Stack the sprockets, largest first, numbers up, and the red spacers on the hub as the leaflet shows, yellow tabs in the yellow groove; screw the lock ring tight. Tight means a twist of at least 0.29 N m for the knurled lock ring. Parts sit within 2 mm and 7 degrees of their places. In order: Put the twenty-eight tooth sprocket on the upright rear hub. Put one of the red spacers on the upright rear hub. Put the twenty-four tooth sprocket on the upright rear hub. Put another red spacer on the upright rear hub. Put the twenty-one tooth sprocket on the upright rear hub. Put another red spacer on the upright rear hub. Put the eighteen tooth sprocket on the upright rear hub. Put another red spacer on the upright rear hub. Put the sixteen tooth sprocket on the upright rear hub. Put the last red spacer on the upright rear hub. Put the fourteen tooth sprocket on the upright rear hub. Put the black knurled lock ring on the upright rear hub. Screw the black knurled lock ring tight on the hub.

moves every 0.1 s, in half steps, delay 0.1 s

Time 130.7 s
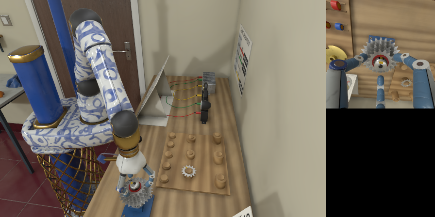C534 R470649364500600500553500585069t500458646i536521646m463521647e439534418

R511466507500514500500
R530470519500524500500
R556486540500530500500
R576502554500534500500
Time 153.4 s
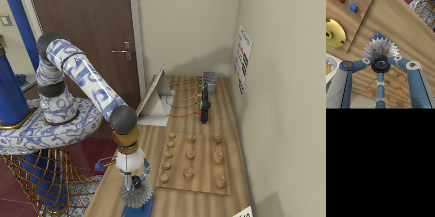C534 R470647363500600500508500600037t500474646i523514646m476514646e414549410

R498504501
R500504500
R500504500
R500504500
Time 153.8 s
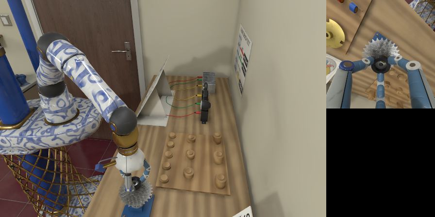C534 R470648363500600500508500600037t500474646i523514646m476514646e415549410

hold
R500504500
R500506500
R500500500
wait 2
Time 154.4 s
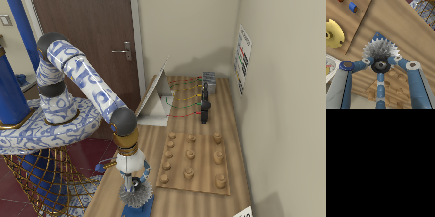C534 R470649363500600500508500600037t500474646i523514646m476514646e415549410

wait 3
Rt500521490i474485485m527483484
Rt500522490i473484484m527482483
R500500500500504500500m528482483
R500502500500540500500
R500502500500582500500
R500500500500602500500
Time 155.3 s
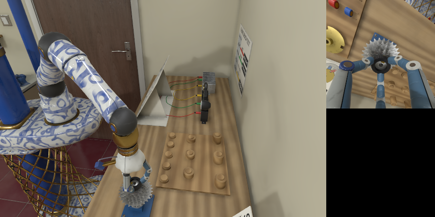C534 R470649364500600500546500589037t500474646i523513646m477514646e416549412

R500500500500608500500
R500500500500606500500
R501500497502606499500
R501500497502606499500
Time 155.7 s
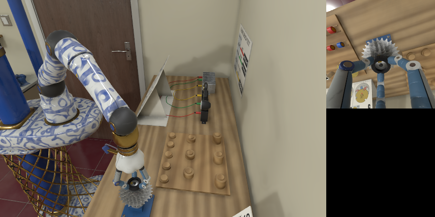C534 R470649364500600501596500530037t500474646i524513646m477514646e420549416

R502500499500606500500
R502500499500608500500
R501500497500608500500i472486484m526482484
R501500497500608500500
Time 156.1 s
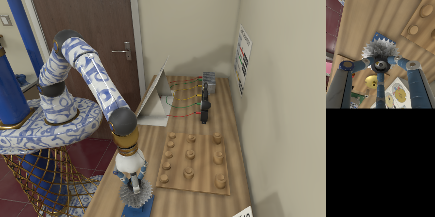C534 R470649364500600501592500461037t500474646i524513646m477514646e424550420

R501500497500606500500
R501500497500606500500
R499500498500608500500
R499500498500608500500
